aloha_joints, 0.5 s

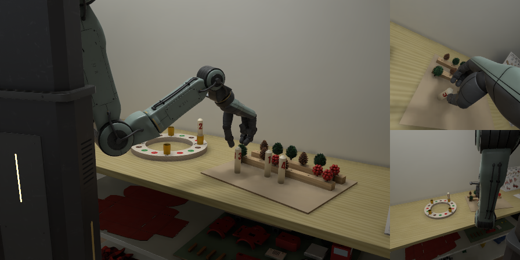R joints 48 6 116 3 -83 -4, 448 -364 122, 3 -2 -100, 73 -68 3, 33, tips 19 30 148, 30 82 150, 9 82 150, -13 48 79. Torso joints 647. Base. Camera -813 -559 506, 93 26 -26, 27 -96 1
[0.838, 0.100, 2.025, 0.054, -1.447, -0.072, 0.28, 0.019, 0.030, 0.148, 0.030, 0.082, 0.150, 0.009, 0.082, 0.150, -0.013, 0.048, 0.079, 0.647, 0.000, 0.000, 0.000]

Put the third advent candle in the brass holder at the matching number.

[0.838, 0.069, 1.967, 0.054, -1.360, -0.076, 0.28, 0.019, 0.031, 0.148, 0.030, 0.081, 0.150, 0.009, 0.081, 0.150, -0.013, 0.048, 0.080, 0.647, 0.000, 0.000, 0.000]
